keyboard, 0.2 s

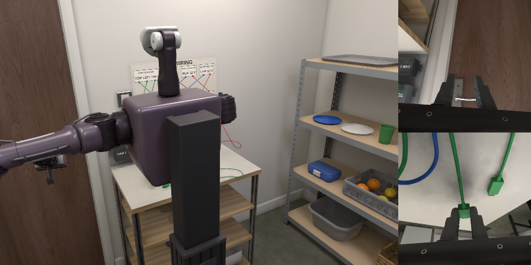R -239 746 1276, -26 84 -47, 87 0 -49, 17. L -633 582 1097, -22 65 73, -96 1 -29, 31. Base. Camera 792, -1 36 93, 100 2 0

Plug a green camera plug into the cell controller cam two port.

R> r16 w7 e5 x17
